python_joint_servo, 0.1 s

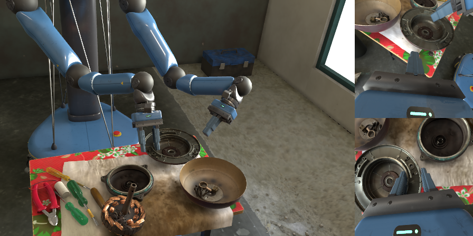R joints -41 45 66 -21 -83 -147, 657 177 65, 57 3 -82, 8 -100 2, 39. L joints 38 37 74 58 -108 104, 614 399 74, 41 -70 -59, -86 -51 1, 0. Torso joints 281. Camera 1623 -73 834, -79 28 -54, 28 96 8
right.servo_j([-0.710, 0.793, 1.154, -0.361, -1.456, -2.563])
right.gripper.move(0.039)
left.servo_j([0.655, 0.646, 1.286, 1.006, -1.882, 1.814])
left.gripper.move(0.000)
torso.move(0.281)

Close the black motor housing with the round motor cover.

right.servo_j([-0.708, 0.802, 1.192, -0.351, -1.489, -2.573])
right.gripper.move(0.000)
left.servo_j([0.656, 0.646, 1.288, 1.006, -1.882, 1.814])
